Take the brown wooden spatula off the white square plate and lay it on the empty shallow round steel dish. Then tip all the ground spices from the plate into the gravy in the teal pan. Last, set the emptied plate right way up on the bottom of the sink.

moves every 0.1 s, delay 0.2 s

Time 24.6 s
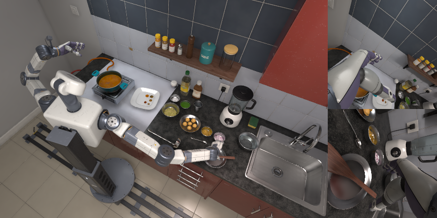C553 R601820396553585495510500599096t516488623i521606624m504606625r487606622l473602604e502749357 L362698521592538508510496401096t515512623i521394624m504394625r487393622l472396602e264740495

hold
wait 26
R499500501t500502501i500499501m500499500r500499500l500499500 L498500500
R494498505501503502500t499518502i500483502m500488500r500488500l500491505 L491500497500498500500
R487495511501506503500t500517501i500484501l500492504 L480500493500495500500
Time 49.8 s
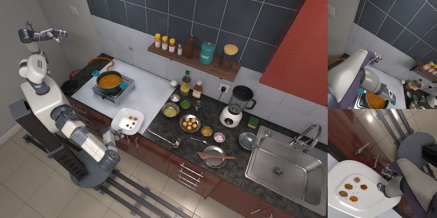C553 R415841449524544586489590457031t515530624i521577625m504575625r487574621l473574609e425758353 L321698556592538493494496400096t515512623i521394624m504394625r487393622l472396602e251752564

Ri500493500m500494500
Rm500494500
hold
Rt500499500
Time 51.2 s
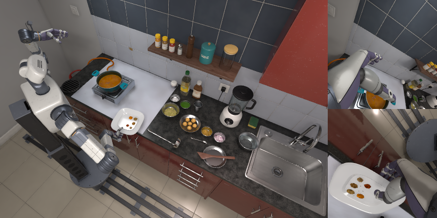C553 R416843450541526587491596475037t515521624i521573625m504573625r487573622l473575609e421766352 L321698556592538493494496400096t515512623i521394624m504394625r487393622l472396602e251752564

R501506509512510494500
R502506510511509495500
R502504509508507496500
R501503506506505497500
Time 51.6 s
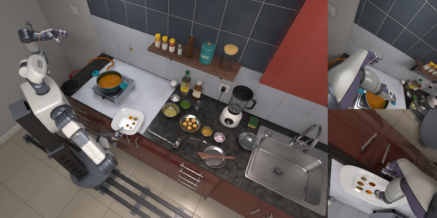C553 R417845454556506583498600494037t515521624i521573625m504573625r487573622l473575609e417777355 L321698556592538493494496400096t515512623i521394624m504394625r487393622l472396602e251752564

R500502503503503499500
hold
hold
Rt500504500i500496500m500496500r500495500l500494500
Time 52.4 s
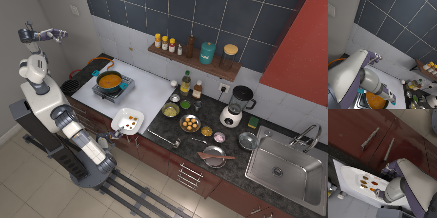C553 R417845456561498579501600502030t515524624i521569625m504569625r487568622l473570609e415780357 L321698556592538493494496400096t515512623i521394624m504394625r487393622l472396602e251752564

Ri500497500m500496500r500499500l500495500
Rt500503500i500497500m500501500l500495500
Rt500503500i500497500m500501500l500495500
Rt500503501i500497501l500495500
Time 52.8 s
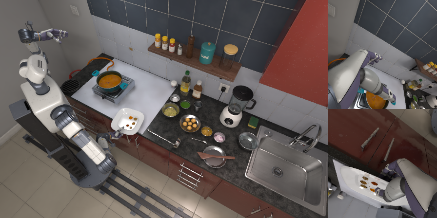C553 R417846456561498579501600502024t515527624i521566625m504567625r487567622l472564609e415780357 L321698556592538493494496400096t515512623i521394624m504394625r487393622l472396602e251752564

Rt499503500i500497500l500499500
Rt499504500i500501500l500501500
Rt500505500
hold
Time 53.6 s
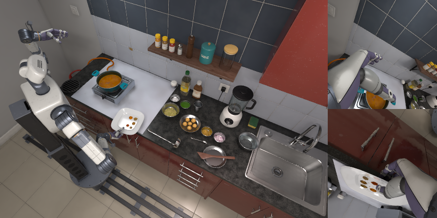C553 R417845456561498579501600502015t515536624i521565625m504567625r487567622l472563609e415780357 L321698556592538493494496400096t515512623i521394624m504394625r487393622l472396602e251752564

Rt500504500
Rt500504500
Rt500504499i500497500m500498500r500498499
Rt501515494i500490498m500494499r501497499l500499500
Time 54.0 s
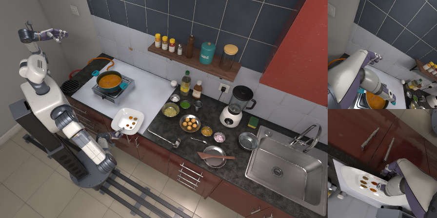C553 R417845456561498579501600502010t515541625i521565625m504567625r487567622l472563609e415780357 L321698556592538493494496400096t515512623i521394624m504394625r487393622l472396602e251752564

Rt503527486i499484495m501490497r501495499l500498500
Rt505531481i499481492m501489496r501495499
Ri499481492r500494498l501497499
Rm500489495
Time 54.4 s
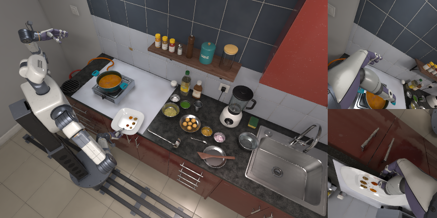C553 R417846456561499579501600501000t515548622i521562625m504565625r488565622l472562609e415780357 L321698556592538493494496400096t515512623i521394624m504394625r487393622l472396602e251752564

hold
Rm500489496l500499500
hold
hold
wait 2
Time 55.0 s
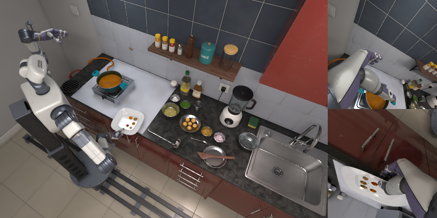C553 R418846456561499579501600501000t515548622i521561625m504565625r487565621l472561609e415780357 L321698556592538493494496400096t515512623i521394624m504394625r487393622l472396602e251752564

R500498501
hold
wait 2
R500492500
R500485500
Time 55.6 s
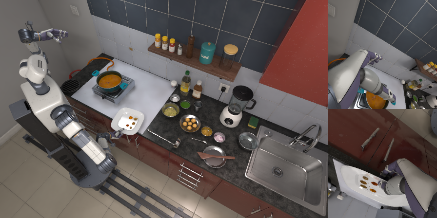C553 R418845456561499579501600501000t515548622i521562625m504565625r487565621l472561609e415780357 L321698556592538493494496400096t515512623i521394624m504394625r487393622l472396602e251752564

R501481500502499499500
R501478501
R502472504502498499500t504528483i499480492l500499500
R504465506501497499500
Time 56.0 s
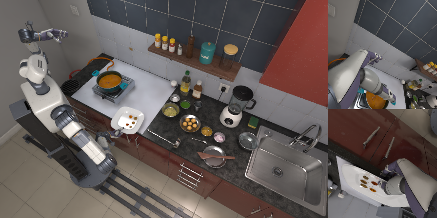C553 R418840456561499580501600501000t516548622i521562625m504565625r487564621l473560609e417777355 L321698556592538493494496400096t515512623i521394624m504394625r487393622l472396602e251752564

R505462507501497499500
R504462507502497499500
R503469506502497499500
R502477505
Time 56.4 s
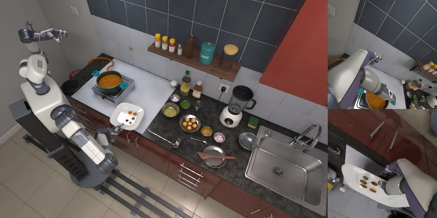C553 R419825458557499582501600501000t515548622i520562625m504565625r487564621l472560609e420769353 L321698556592538493494496400096t515512623i521394624m504394625r487393622l472396602e251752564

R501488502501499500500
R501495501
hold
hold
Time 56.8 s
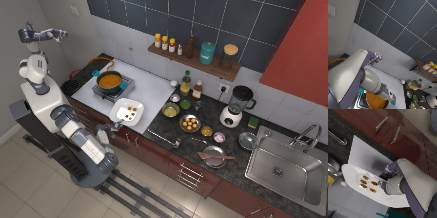C553 R420818460555499583501600501000t515548622i520562625m504565625r487564621l472559609e421766352 L321698556592538493494496400096t515512623i521394624m504394625r487393622l472396602e251752564

R504492505502498499500
R508483512502496499500
R513472519501494500500
R517467524501492500500t504527484m501488495r500497499
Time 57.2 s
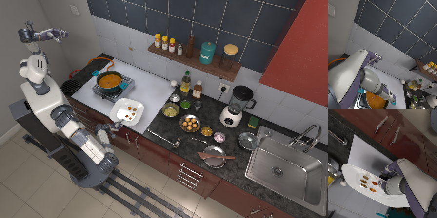C553 R421816461554498584501600502000t515548622i520562625m504565625r487564621l472559609e422764352 L321698556592538493494496400096t515512623i521394624m504394625r487393622l472396602e251752564

R521461529501491499500
R521460532501490499500
R520461536502489498500
R518465540502489497500
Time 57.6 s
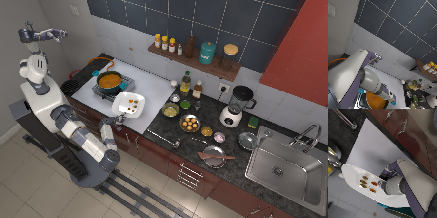C553 R428802472544499590501600501000t516548622i520562625m504565625r487564621l472559609e427757355 L321698556592538493494496400096t515512623i521394624m504394625r487393622l472396602e251752564

R515471545501489495500
R512477550501488494500
R509485552501488492500
R507490554501488491500
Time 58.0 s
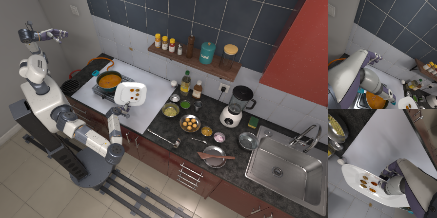C553 R435788490528497596506600502000t516548622i520562625m504565625r487564621l472559609e435756368 L321698556592538493494496400096t515512623i521394624m504394625r487393622l472396602e251752564

R505493554501488491500
R504494554501489491500
R503495555501489491500
R503495554502489490500
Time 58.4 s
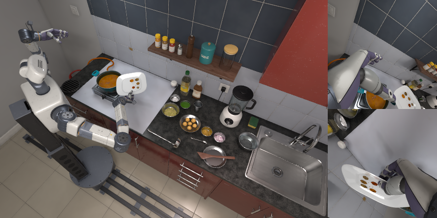C553 R438784513510495599518598503000t516548622i520562625m504565625r487564621l472559609e441756388 L321698556592538493494496400096t515512623i521394624m504394625r487393622l472396602e251752564

R500493552502489488500e505482548
R496490546502489486500e504471545
R492486533503490485500e502469534
R488485522504492484500e500476524
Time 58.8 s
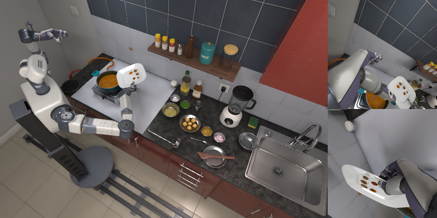C553 R438782535493494600533594508000t516548622i520562625m504565625r487564621l472559609e444748408 L321698556592538493494496400096t515512623i521394624m504394625r487393622l472396602e251752564

R485484512504494483500e499481517
R483483508504494482500e499488511
R482482506505494483500e499497506
R481482506505494484500e499496506
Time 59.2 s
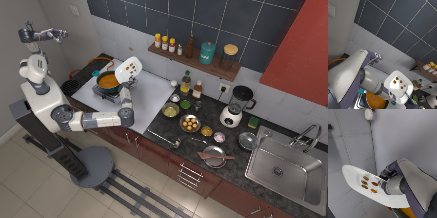C553 R433776544480495598554583516000t515548622i520562625m504565625r487564621l473559609e444739417 L321698556592538493494496400096t515512623i521394624m504394625r487393622l472396602e251752564

R481482504506495483500e499494506
R481482502506495483500e499496505
R479481501507495483500e499499504
R480481500507495483500t504527485i500481493r501499500
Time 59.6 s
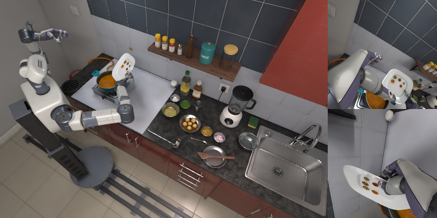C553 R425769547470496595572565525000t516548622i520562625m504564625r487563620l473559609e443736420 L321698556592538493494496400096t515512623i521394624m504394625r487393622l472396602e251752564

R480482499507495484500e499494504
R479481498507495483500e499492504
R479482498508496483500t504528483i499484493m500491496e499498505
R478485496508496484500t504530483m500492497l500497499e499497504
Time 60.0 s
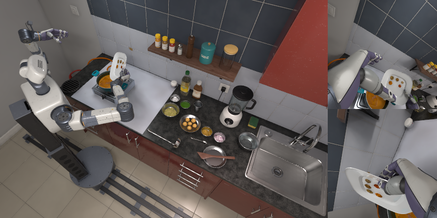C553 R416761547462497593583543535000t515546623i521559624m504562624r488564620l473560609e443733422 L321698556592538493494496400096t515512623i521394624m504394625r487393622l472396602e250752564

R479486495510498484500e498496507
R477490493511499484500t508530482i500486494e498501508
R477490493511500485500e498509508
R477492493511501485500
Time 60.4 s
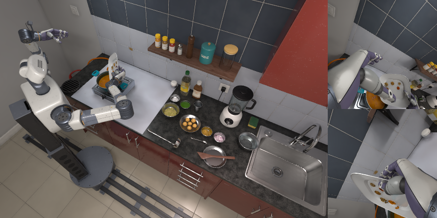C553 R407756545457497590589516542000t513546623i520559624m504562624r488563620l472559609e442732425 L321698556592538493494496400096t515512623i521394624m504394625r487393622l472396602e250752564

R478493492512501485500
R480494492512501485500
R482496492513501486500
R485497493513502486500
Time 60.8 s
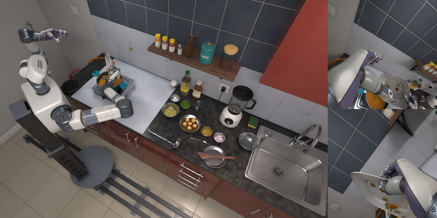C553 R397752542457494590590489542000t514547622i520559624m504562624r488563620l472559609e441736428 L321698556592538493494496400096t515512623i521394624m504394625r487393622l472396602e250752564

R487499494513502486500i500484494r500498500l501499500
R487500494514502486500
R487501493514502486500
R486502492513503486500r500498500l500501500
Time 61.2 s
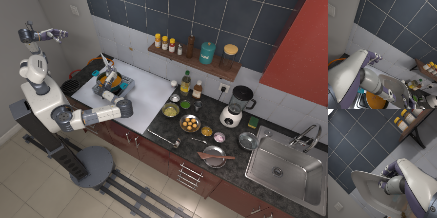C553 R391752540458488590586463535000t514547622i521560624m504561623r488562620l472558608e439742432 L321698556592538493494496400096t515512623i521394624m504394625r487393622l472396602e250752564

R486503492512503486500e494507512
R485504492512503485500i499483493m500495498r500498500e494505512
R486503492512503486500e495505510
R488503493510503488500i499482493r500498499e495508508
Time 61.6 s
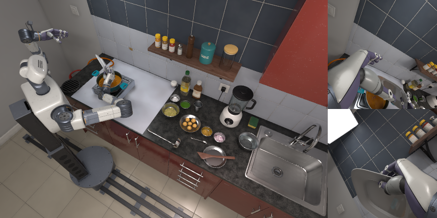C553 R385753536458482589576440524000t515547622i521560625m504560623r488560620l473559608e437746437 L321698556592538493494496400096t515512623i521394624m504394625r487393622l472396602e251752564

R491502495508502491500
R494501496506501494500t505530482i500481492m501498499r500498500
R497500498
R499499499
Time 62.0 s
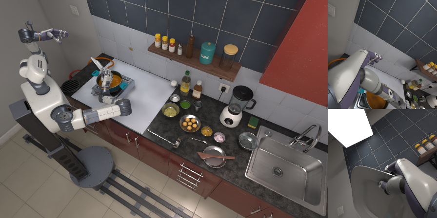C553 R381754534458479588566426513000t516547622i520561625m503558623r488558620l473559608e436748439 L321698556592538493494496400096t515512623i521394624m504394625r487393622l472396602e251752564

hold
Rm500499500r500498500
hold
hold
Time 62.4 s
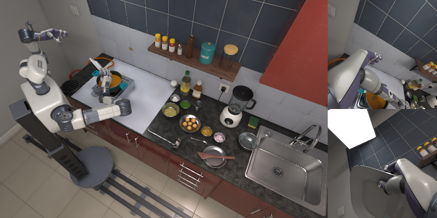C553 R380754534458478588565425512000t517547623i522561625m504558623r488557620l473559608e436748439 L321698556592538493494496400096t515512623i521394624m504394625r487393622l472396602e251752564

Rr500498500
hold
hold
R499499499t503530482m500500501r500503501
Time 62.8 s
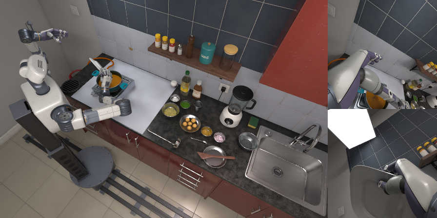C553 R380754534458478588565425512000t518547623i522561625m504558623r488554620l473559608e436748439 L321698556592538493494496400096t515512623i521394624m504394625r487393622l472396602e251752564

hold
hold
Rt502530482r500499500
hold
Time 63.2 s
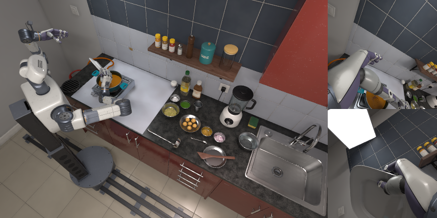C553 R380754533458478588565425512000t518547623i522561625m504558624r488556621l473559608e436748439 L321698556592538493494496400096t515512623i521394624m504394625r487393622l472396602e251752564

hold
Rr500501500
hold
hold
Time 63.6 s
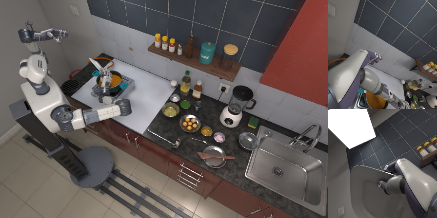C553 R380754533458478588565425512000t517547623i522561625m504558624r488555621l473559608e436748439 L321698556592538493494496400096t515512623i521394624m504394625r487393622l472396602e251752564

Rr500499499
hold
hold
Rr500498499
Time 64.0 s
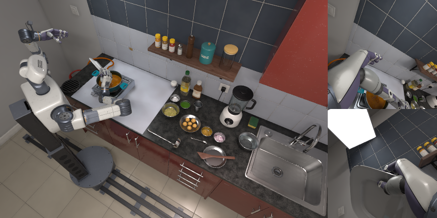C553 R380754533458478588565425512000t517547623i522561625m504558624r488556621l473559608e436748439 L321698556592538493494496400096t515512623i521394624m504394625r487393622l472396602e251752564

hold
hold
hold
hold
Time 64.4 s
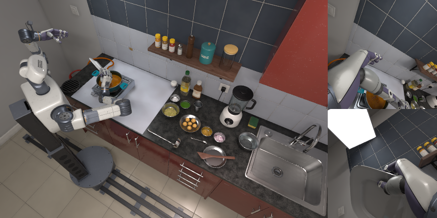C553 R380754533458478588565425512000t517547623i522561625m504558624r488554620l473559608e436748439 L321698556592538493494496400096t515512623i521394624m504394625r487393622l472396602e251752564

hold
hold
hold
hold
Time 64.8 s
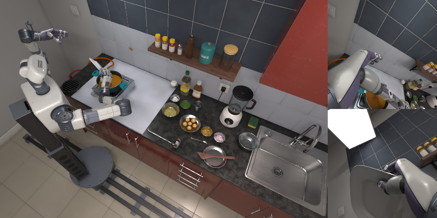C553 R380754533458478588565425512000t517547623i522561625m504558624r488554620l473559608e436748439 L321698556592538493494496400096t515512623i521394624m504394625r487393622l472396602e251752564

hold
hold
hold
hold
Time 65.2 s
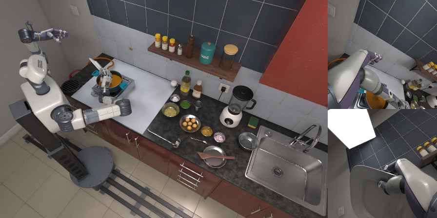C553 R380754533458478588565425512000t517547623i522561625m504558624r488554620l473559608e436748439 L321698556592538493494496400096t515512623i521394624m504394625r487393622l472396602e251752564

hold
hold
hold
Rt501530482m500501500
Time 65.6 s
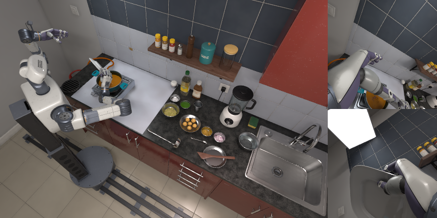C553 R380754533458478588565425512000t517547623i522561625m504558624r488554620l473559608e436748439 L321698556592538493494496400096t515512623i521394624m504394625r487393622l472396602e251752564

hold
Rm500495497
hold
hold
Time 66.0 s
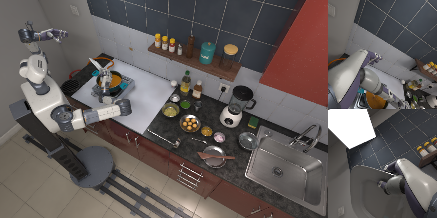C553 R380754533458478588565425512000t517547623i522561625m504559624r488554620l473559608e436748439 L321698556592538493494496400096t515512623i521394624m504394625r487393622l472396602e251752564

Rt501530482m500497499
hold
hold
hold
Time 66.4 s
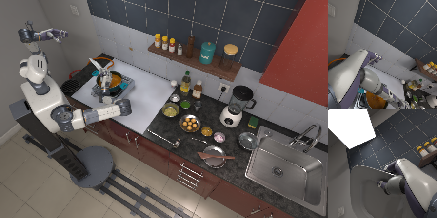C553 R380754533458478588565425512000t517547623i522561625m504557623r488554619l473559608e436748439 L321698556592538493494496400096t515512623i521394624m504394625r487393622l472396602e251752564

hold
hold
hold
hold
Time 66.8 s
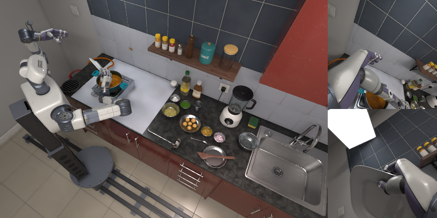C553 R380754533458478588565425512000t517547623i522561625m504557623r488554619l473559608e436748439 L321698556592538493494496400096t515512623i521394624m504394625r487393622l472396602e251752564

hold
hold
hold
hold
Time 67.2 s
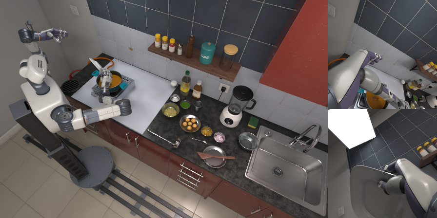C553 R380754533458478588565425512000t517547623i522561625m504557623r488554619l473559608e436748439 L321698556592538493494496400096t515512623i521394624m504394625r487393622l472396602e251752564

hold
hold
hold
hold
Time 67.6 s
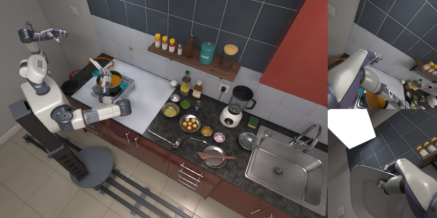C553 R380754533458478588565425512000t517547623i522561625m504557623r488554619l473559608e436748439 L321698556592538493494496400096t515512623i521394624m504394625r487393622l472396602e251752564

hold
Rt500530482
hold
hold
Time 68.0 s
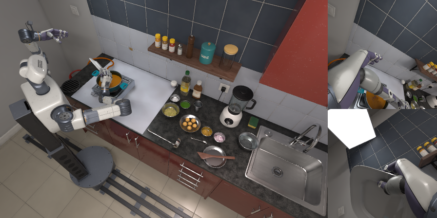C553 R380754533458478588565425512000t517547623i522561625m504557623r488554619l473559608e436748439 L321698556592538493494496400096t515512623i521394624m504394625r487393622l472396602e251752564

R501498501500500502500
R504498502498500504500
R507496503495499508500
R509495505493498511500
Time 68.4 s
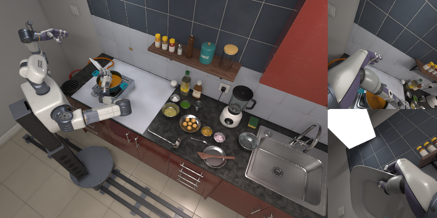C553 R380754534458479588566426513000t517547623i522561625m504557623r488554619l472559608e436748439 L321698556592538493494496400096t515512623i521394624m504394625r487393622l472396602e251752564

R511494506491497513500
R513494507489497514500
R513493508489498514500e505486493
R513493508489498515500
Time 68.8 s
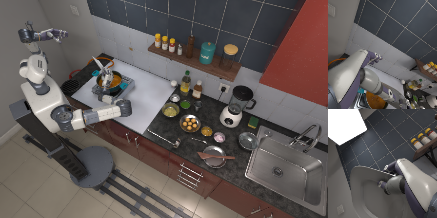C553 R385753536458483589576440524000t516547623i522560625m504558623r488554620l472559608e438745435 L321698556592538493494496400096t515512623i521394624m504394625r487393622l472396602e251752564

R512494507489498515500
R513494506489498515500
R513494505490499516500e504482493
R513494503491501516500e502476496 Le501499500
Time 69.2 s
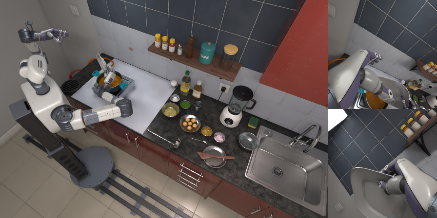C553 R390751540459489590586462535000t516547623i522560625m504558623r488556620l472559608e440740431 L321698556592538493494496400096t515512623i521394624m504394625r487393622l472396602e250752564

R511496499491503516500e501479497
R510496496492505516500t501529483m501495498r501495498e501483496
R509497492493507516500e499480499
R508498489494509516500e499483500
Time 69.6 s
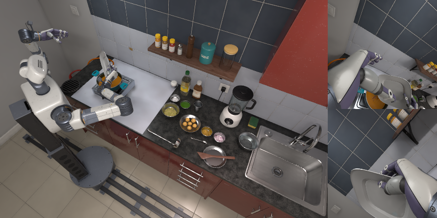C553 R396749540463493592592489537000t515546623i522559624m504559624r487558621l472559608e440731430 L321698556592538493494496400096t515512623i521394624m504394625r487393622l472396602e251752564

R507498488495510515500e500491499
R507499488495510515500i498484493e499498500
R507499488495511515500e500498500
R507497488495511515500e500499500
